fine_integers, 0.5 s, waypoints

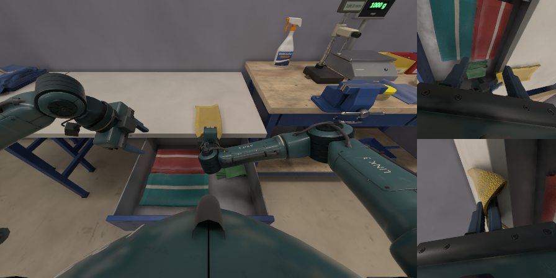R 552 -5 848, 95 0 -31, -31 1 -95, 8. L 409 208 945, 35 -24 -90, 93 -1 37, 64. Base. Head 0 46. Camera 110 0 1257, 70 0 -72, 0 -100 0
55181,-537,84849,-14233,14422,-10346,775,40890,20849,94499,19723,18551,1275,6352,0,0,0,7,7985

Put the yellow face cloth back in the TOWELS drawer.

53441,-2238,104040,-17996,17982,-6695,616,40907,20874,94493,19723,18553,1277,6352,-3,-18,0,-9,7985
